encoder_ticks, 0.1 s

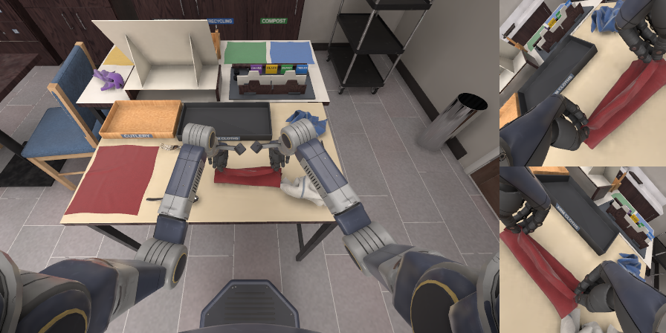R joints 16 32 -44 81 16 -81 16, 526 -91 76, -22 -4 -97, 95 21 -23, 0, tips 15 41 125, 23 51 126, 3 51 126, -13 47 122, -27 49 109. L joints -10 26 -4 79 1 -81 1, 528 100 63, -23 5 -97, -95 20 24, 0, tips 15 -43 122, 21 -56 125, 4 -54 124, -13 -52 122, -27 -53 109. Torso joints 707. Base. Head 0 56. Camera 105 0 706, 56 0 -83, 0 -100 0
2233,2411,1547,2966,2227,1131,2232,0,15,41,125,23,51,126,3,51,126,-13,47,122,-27,49,109,1940,2338,2008,2945,2059,1129,2064,0,15,-43,122,21,-56,125,4,-54,124,-13,-52,122,-27,-53,109,707,0,0,2048,2048,2686

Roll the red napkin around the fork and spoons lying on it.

2217,2438,1554,2927,2243,1129,2231,0,16,58,119,20,41,122,4,45,123,-13,47,122,-27,49,109,1939,2356,2009,2917,2058,1126,2067,0,17,-51,119,20,-50,123,4,-53,124,-13,-52,122,-27,-53,109,707,0,0,2048,2047,2686
